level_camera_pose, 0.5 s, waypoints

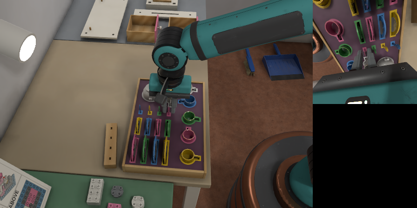R 36 672 546, 0 100 -1, -100 0 10, 14. Camera 731, 0 77 64, 100 0 0
R509668386500600499400500510014

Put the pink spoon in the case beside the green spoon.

R516646386500600500400500510060
